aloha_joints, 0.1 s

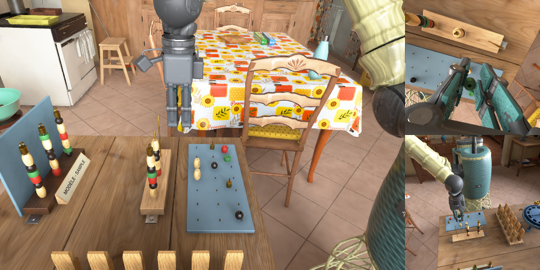R joints 158 36 26 119 -47 -63 45, 607 -242 151, 0 0 -100, -6 -100 0, 19. Torso joints 466. Camera 613 266 427, -10 -84 -54, -100 9 4
[2.765, 0.622, 0.448, 2.074, -0.813, -1.107, 0.786, 0.17, 0.466]

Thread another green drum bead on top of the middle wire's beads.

[2.707, 0.565, 0.502, 1.957, -0.763, -1.142, 0.753, 0.12, 0.467]
